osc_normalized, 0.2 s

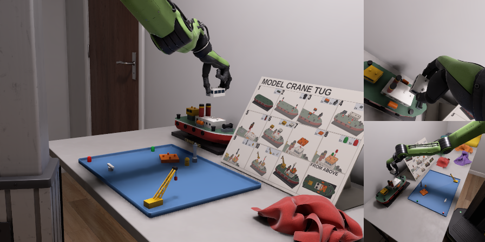R 538 -585 207, -3 -6 -100, 36 -93 4, 42, tips 15 17 124, 24 73 125, 7 73 125, -10 43 56. Base. Camera -801 -232 397, 96 -17 -22, -17 -99 2

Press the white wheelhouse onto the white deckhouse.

[0.000, 0.000, 0.000, 0.000, 0.000, 0.000, 0.44, 0.000, 0.000, 0.000, 0.000, 0.000, 0.000, 0.000, 0.000, 0.000, 0.000, 0.000, 0.000, -0.001, 0.000, 0.001]
